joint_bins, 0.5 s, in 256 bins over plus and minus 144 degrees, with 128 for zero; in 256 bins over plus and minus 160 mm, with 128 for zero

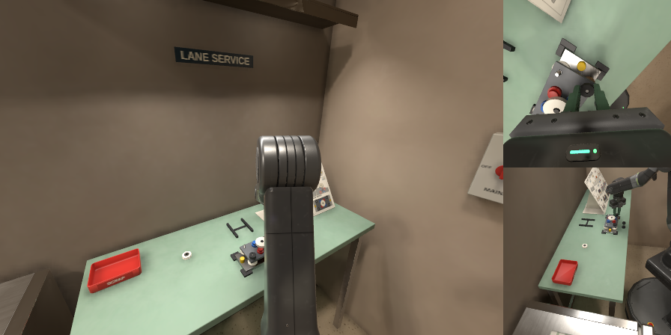R joints -19 33 84 0 62 24, 546 101 58, 0 0 -100, -9 -100 0, 25. Torso joints 344. Base. Camera -79 28 606, 90 27 -35, 29 -96 0

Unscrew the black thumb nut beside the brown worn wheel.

128 128 128 128 128 71 0 128 128 128 128
